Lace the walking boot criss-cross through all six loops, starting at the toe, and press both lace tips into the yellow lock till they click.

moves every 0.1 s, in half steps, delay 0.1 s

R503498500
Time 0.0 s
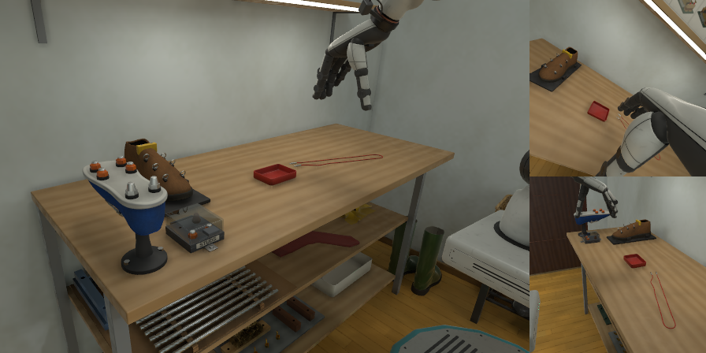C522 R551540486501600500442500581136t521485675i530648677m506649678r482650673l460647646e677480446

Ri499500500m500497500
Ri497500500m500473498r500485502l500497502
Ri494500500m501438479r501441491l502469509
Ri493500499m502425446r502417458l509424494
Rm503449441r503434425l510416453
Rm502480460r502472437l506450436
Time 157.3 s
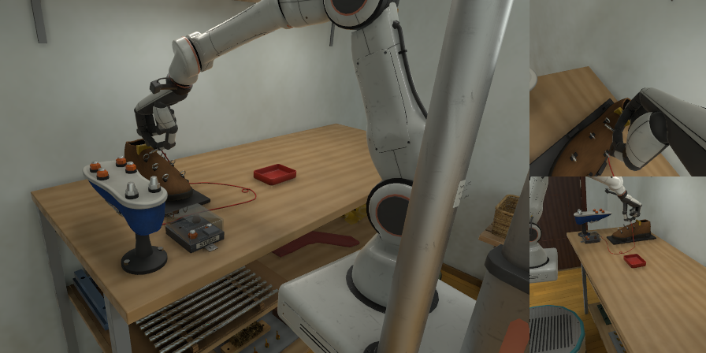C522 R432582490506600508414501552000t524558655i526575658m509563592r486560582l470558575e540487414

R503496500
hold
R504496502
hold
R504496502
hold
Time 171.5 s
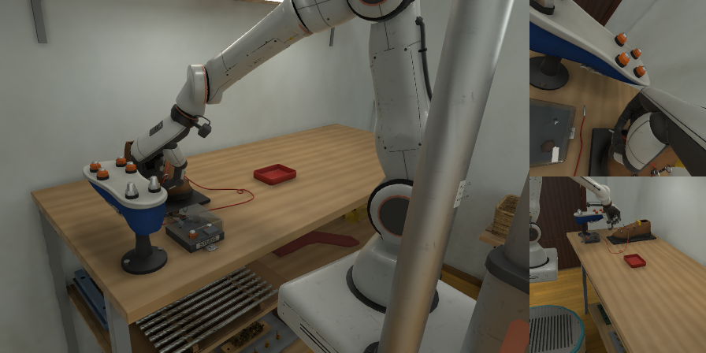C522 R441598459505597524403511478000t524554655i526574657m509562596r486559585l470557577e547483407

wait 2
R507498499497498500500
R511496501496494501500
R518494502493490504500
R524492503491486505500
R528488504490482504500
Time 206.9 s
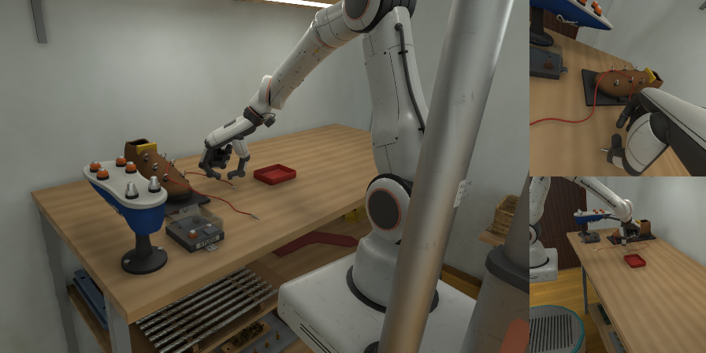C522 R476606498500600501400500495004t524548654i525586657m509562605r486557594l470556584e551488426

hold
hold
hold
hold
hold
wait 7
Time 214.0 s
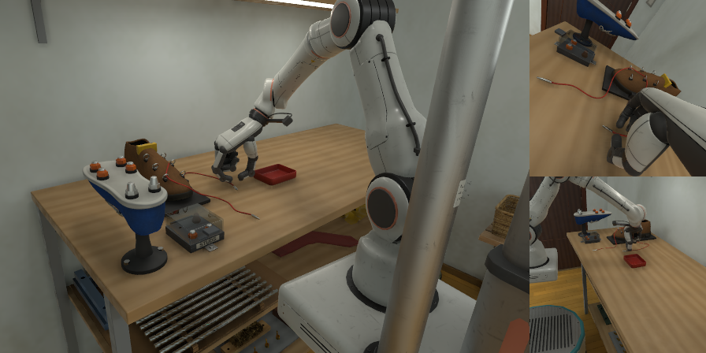C522 R483611504501600501409501459004t524548654i525586657m509562605r486557594l470556584e547496440

R493518495
R497510497
R501506499
hold
Ri499501501
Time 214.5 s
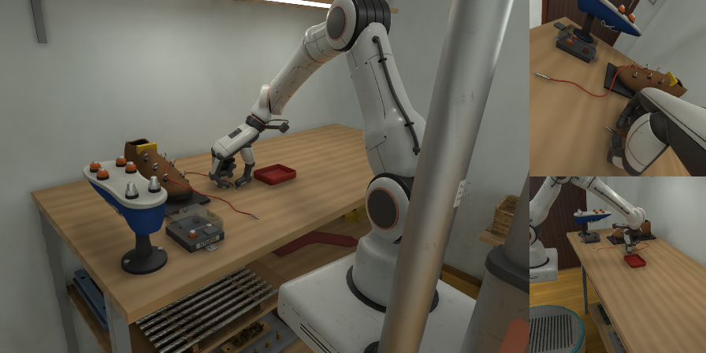C522 R481615504501600501409501459004t524548654i526585656m509562605r486557594l470556584e546496441

hold
hold
hold
Ri499502502
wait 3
Ri499502502
hold
hold
R503500500
R504498502i499503502
R504498502i499503502
Ri499502502
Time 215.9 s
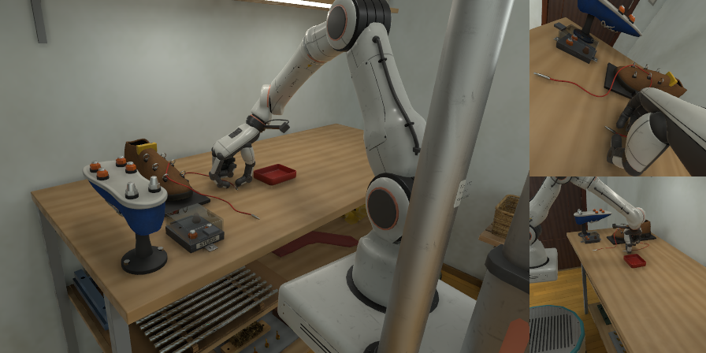C522 R482614504501600501409501459005t524548654i525586657m509562605r486557594l470556584e546496441

Rt500503500i500498501
Rt500505500i500495500
Ri501494499
Rt500503500i501494499
Rt500502500i501495500
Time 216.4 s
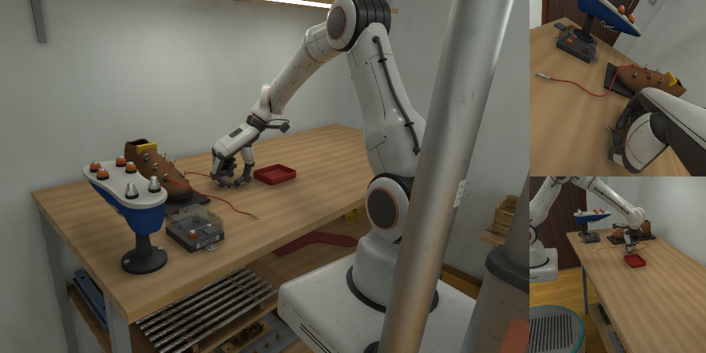C522 R482614504501600501409501459000t524552654i526581657m509562605r486557594l470556584e546496441

Rt500503500i500495500
Rt500503500i500495500
Rt500504500
Rt500504500
Rt500504500i501495499
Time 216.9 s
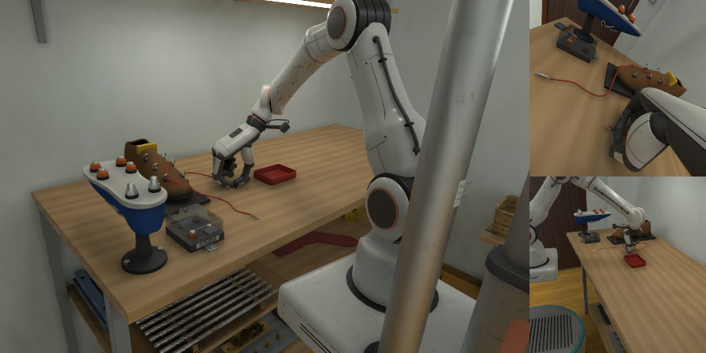C522 R482614504501600501409501459000t524557655i526575657m509561605r486557594l470556584e546496441

Rt500500499i500499499
Rt501503498i501496498m500500498r500501498l500500499
Rt501504498i501495498m500499495r500500496l501500496
R501496499t500503499i500497499r500500496
R501482499m500500495r500500496l501501496
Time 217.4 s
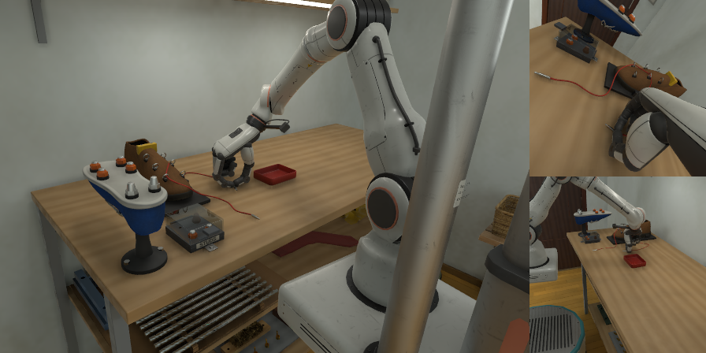C522 R482614504501600501409501459000t525556655i527574657m509561601r486557590l470556581e546496441

R501468499r500501497
R501462499m500501497r500501497l500501498
R500466497
R501478499
R501490499500498500500
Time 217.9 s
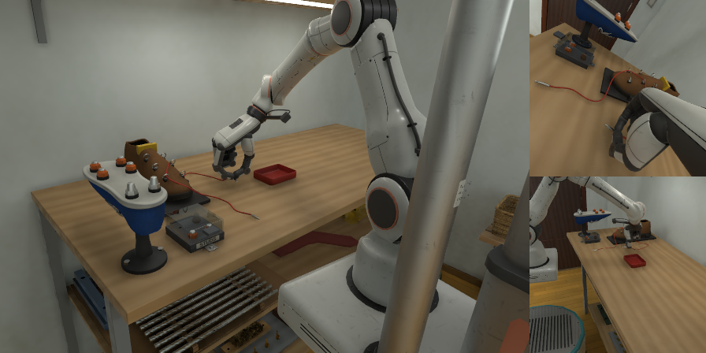C522 R482606504501600501409501459000t524556655i526574657m509562597r486558586l470557578e548494438

hold
hold
hold
R500500497
R497500497 B500498500
R495498494 B500496500
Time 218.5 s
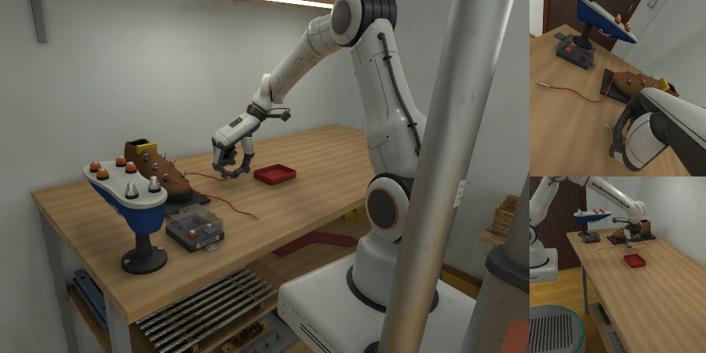C522 R482607504501600501409501458000t524556655i526574657m509562597r486558586l470557578e548494438

R496498493 B501495500
R493498490 B501494500
R491498490 B501493500
R489498488 B501492500
R488498487 B501491500
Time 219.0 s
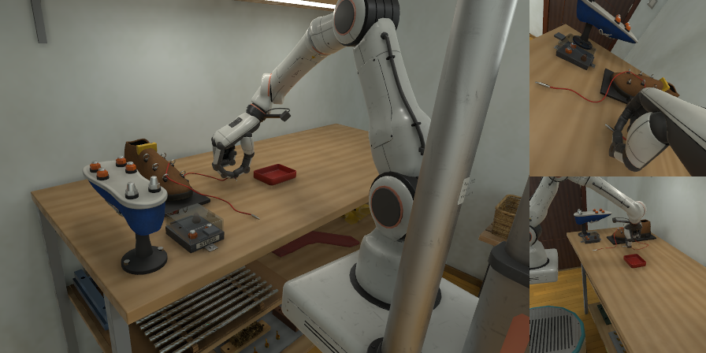C522 R482606504501600501409501458000t524556655i526574657m509562597r486558586l470557578e550494439

R484498485 B501489500
R482498484 B501488500
R484498482 B501488500
R483498481 B501487500
R480498481 B501486500
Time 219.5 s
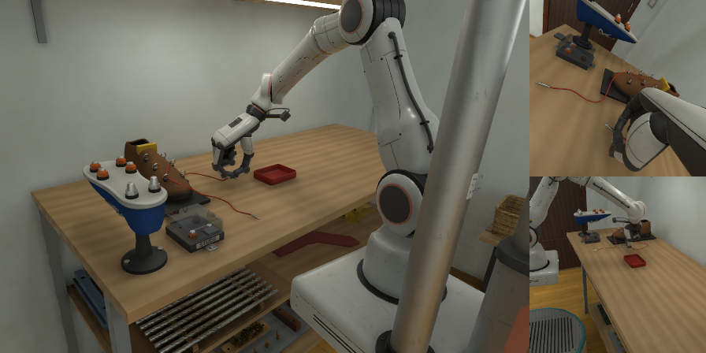C522 R482606504501600501409502458000t524556655i526574657m509562597r486558586l470557578e553493441

R480498481 B501485500
R478498479 B502484500
R477498478 B502484500
R477498478 B501484500
R477498475 B501484500
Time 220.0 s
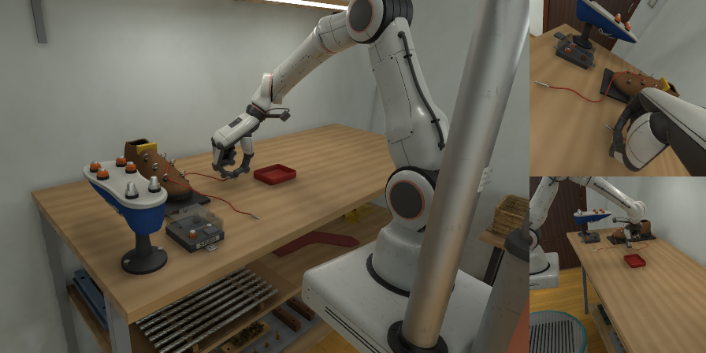C522 R482606504501600501409502458000t524556655i526574657m509562597r486558586l470557578e558492444

R478498476 B502483500
R478498479 B502483500
R477498478 B501484500
R476498476 B501484500
R477498478 B502484500
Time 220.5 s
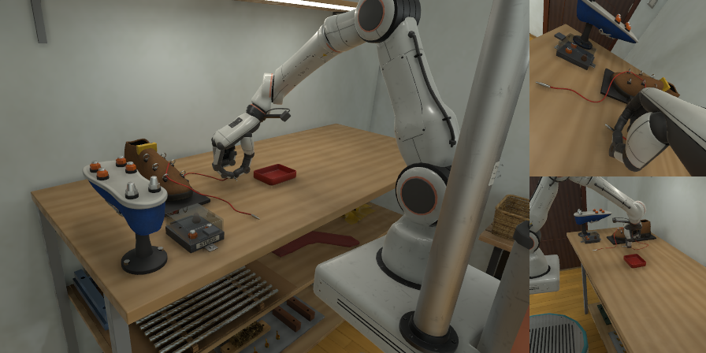C522 R482607504501600501409502458000t524556655i526574657m509562597r486558586l470557578e563492448

R478498479 B502484500
R480496481 B501485500
R480496478 B501485500
R481496479 B501486500
R482498484 B501487500
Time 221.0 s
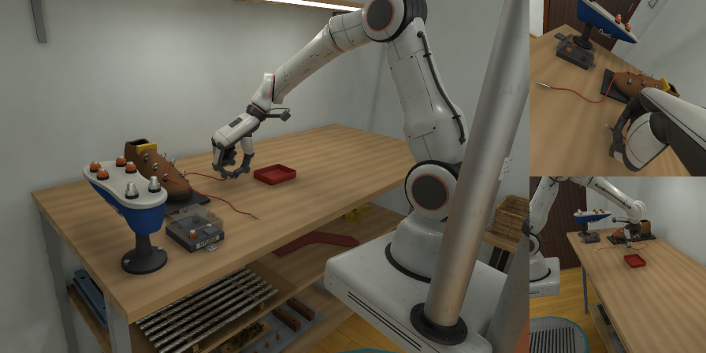C522 R482606504501600501409502458000t524556655i526574657m509562597r486558586l470557578e567491451

R482498484 B501488500
R487498485 B502489500
R487498485 B501490500
R489498488 B501491500
R491498487 B501492500
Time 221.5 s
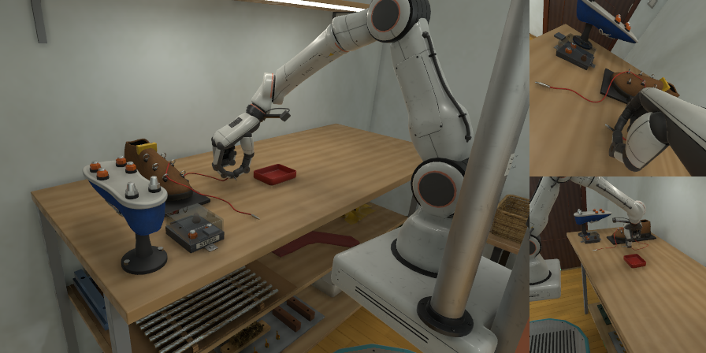C522 R482606504501600501409502458000t524556655i526574657m509562597r486558586l470557578e570492454

R492498491 B501493500
R493498493 B500495500
R496498493 B500496500
hold
R501498499 B500498500
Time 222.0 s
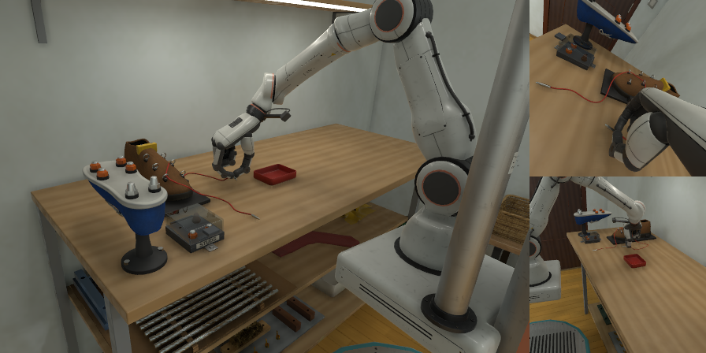C522 R482606504501600502409502458000t524556655i526574657m509562597r486558586l470557578e571491455

hold
hold
R501498499
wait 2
R501496499
R496490501500502500500
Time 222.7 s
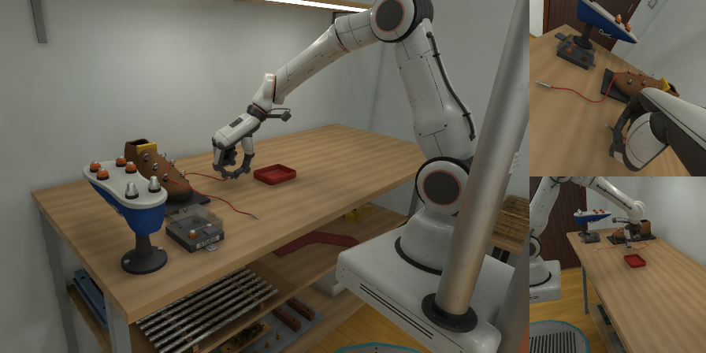C522 R482606504501600501409501458000t524556655i526574657m509562597r486558586l470557578e572491455

R487480504500504500500
R474466507500508500500
R464454511500510500500
R457446515501512501500
R454442515500514503500
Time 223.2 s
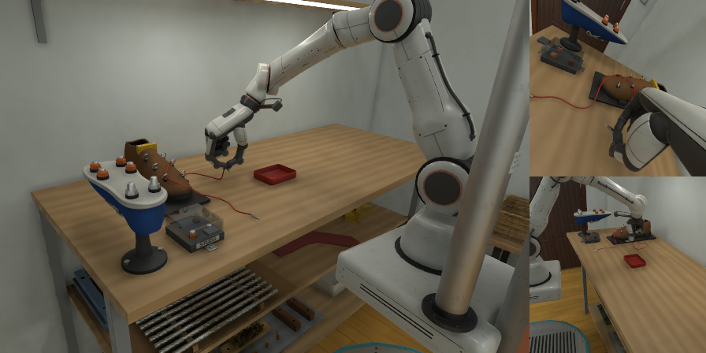C522 R473597507501600501406502465000t524556655i526574657m509562597r486558586l470557578e570492455

R454444512500516503500
R451448509501518501500
R449456506501520501500
R445460504501524501500
R445462502501524501500m500500499r500501499l500500499
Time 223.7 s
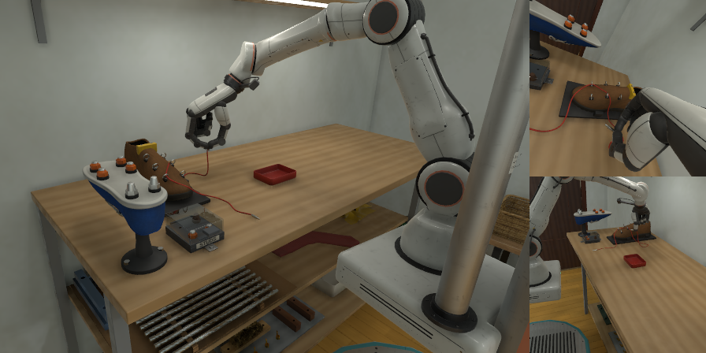C522 R459584509501600501401501483000t524556655i526574657m509562597r486558586l470557578e566493454

R445462499501526501500t501504498i501497498m500501498r499501498
R449470495501524501500i501496498m500501497r499501497l500501498
R452478489503524503500t501505498m500501497r500501497l501501498
R460492480503522503500l501501498
R466500469503518503500m500500498r500501498
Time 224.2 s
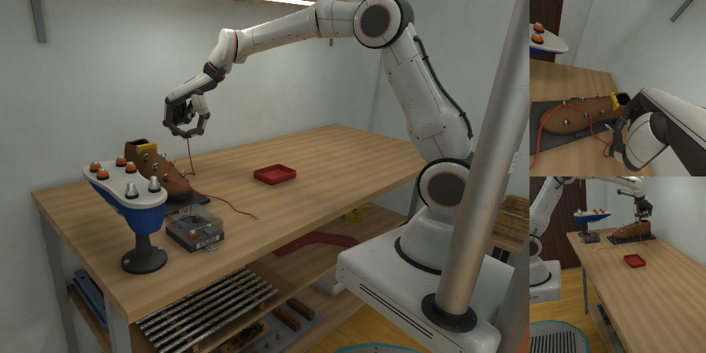C522 R445578507501600501400501507000t525557655i527574657m509563593r486559583l469558575e561495451

R471508465501516501500
R475510463501514501500l500500499
R475510463504508502500
R476506462508500500500
R479504465511492501500t500504498
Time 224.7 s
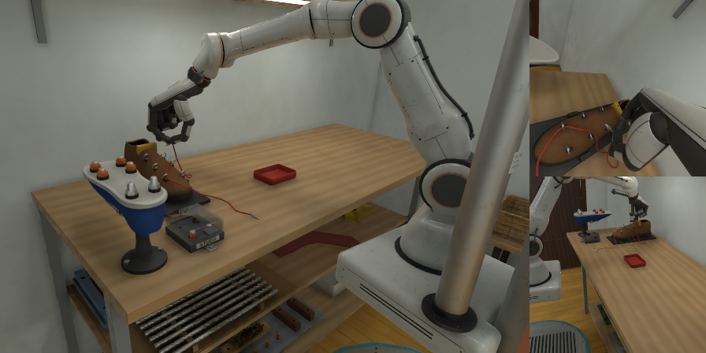C522 R436581498501600504401501516000t525557655i527574657m510563592r486560582l469558574e559494447

R480504466513488499500t500503498i500497498m500500501r500500501l501500501
R479502468513486499500m500499503r500500502l501499502
R483502472511486501500r500499503l501499503
R488500478508488500500m499500503
R494500487
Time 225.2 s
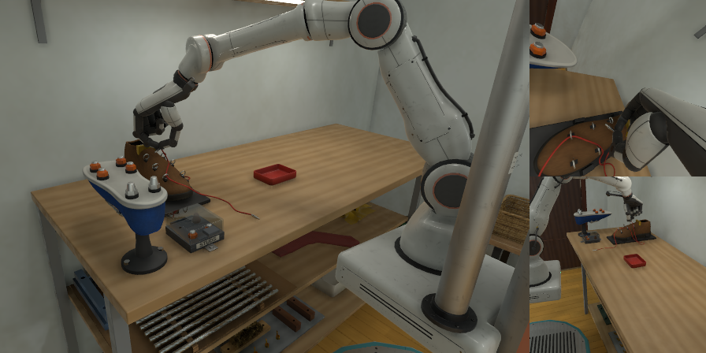C522 R431582490501599514400501504000t524557655i526574657m509562595r486559585l470557577e557495443

R497498494501498501500
hold
hold
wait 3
R506498500
hold
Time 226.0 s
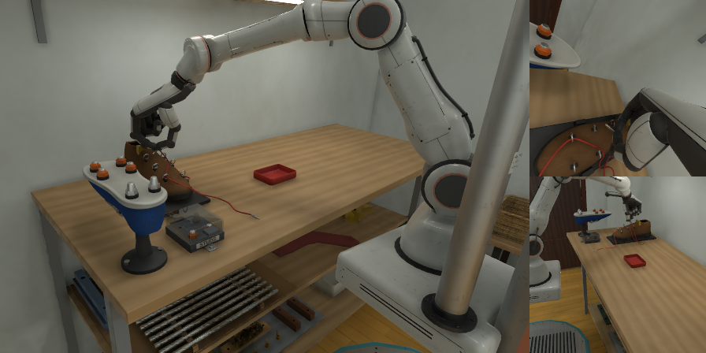C522 R430582490501599515400500503000t524557655i526574657m509562595r486559585l470557577e557495443

R503496500
hold
hold
hold
R504498496501492499500
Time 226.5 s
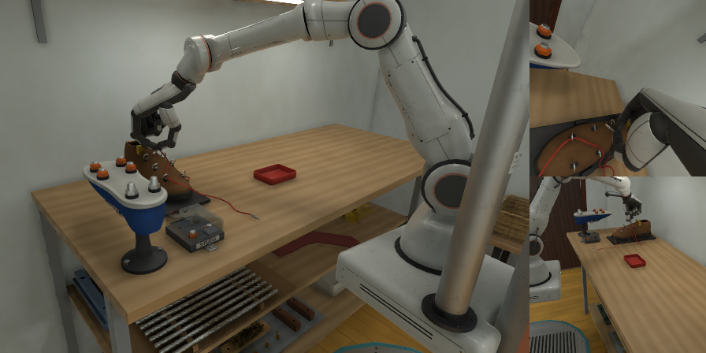C522 R430582490501599515400500503000t524557655i526574657m509562595r486559585l470557577e557495443

R505500493504482499500
R506502489507472499500
R509504483510462499500
R511504482511454501500m500500501
R512506481511452501500m501500500
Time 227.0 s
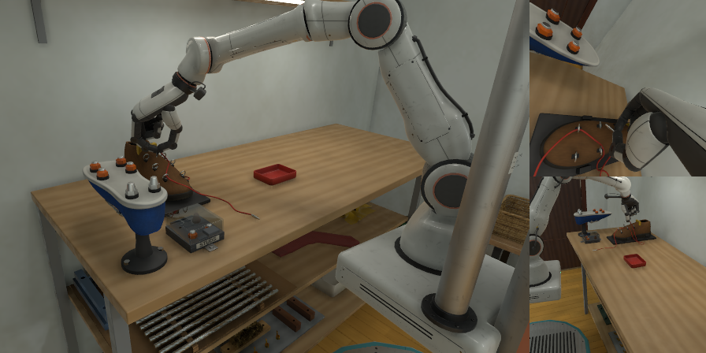C522 R432583487496597523404502474000t524557655i526574657m509562596r486559585l470557577e557495444

R517508480511452501500t501504498i501496498m500500499r500501499l500500499
R521510478510454502500m500501498r500501498l500501498
R525512480508456503500m500501497r499501497
R528514480507460502500t500505498
R529514482507468502500m500500498l501500499
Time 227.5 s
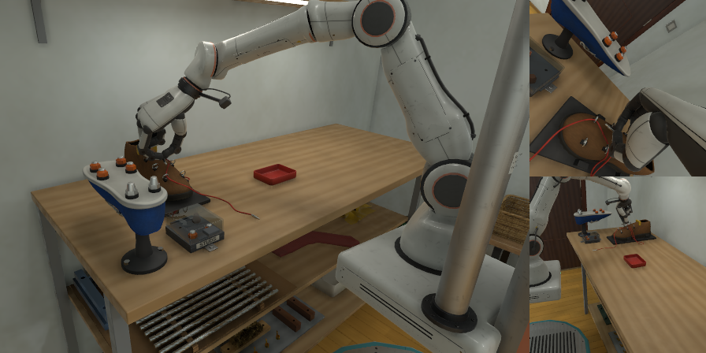C522 R436587482483594529423506436000t525557655i527574657m509563593r485560582l469558575e559494444

R531512483506476503500
R529508484504484502500t500504498
R528506486503490500500i500497498m500500501l501500501
R520504490t500503498m500500502r500500501
R513502494500498500500i500497499m500499503r500500502l501499502
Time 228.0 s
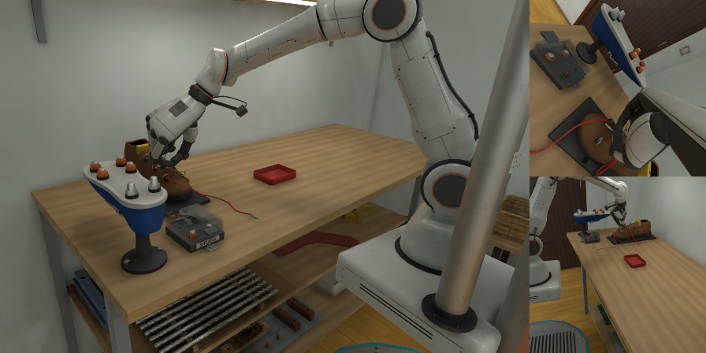C522 R442589478477592530433507426000t524557655i526575657m509563593r485560583l469558575e564491442

R507500496500498500500m500499503r500499502
Rr500499502l501499502
hold
R503498500
hold
R503498503501496499500
R500496506501492499500
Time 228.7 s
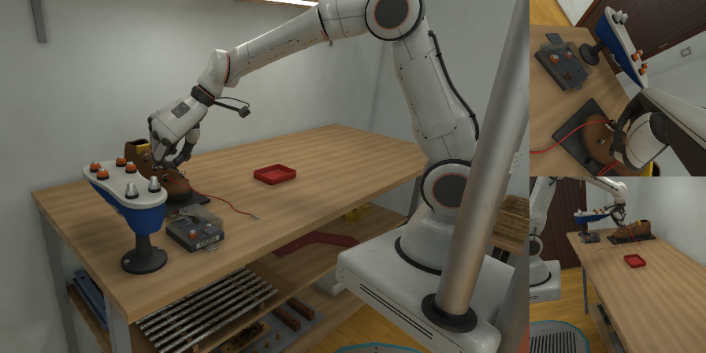C522 R443589477477592530434508425000t524557655i526574657m509562595r486558585l470557578e564491442

R498496510504486499500
R496498514506480497500
R496496517507476499500
R496496517508474500500m500500501
R499498511510474505500i501497498m500501500
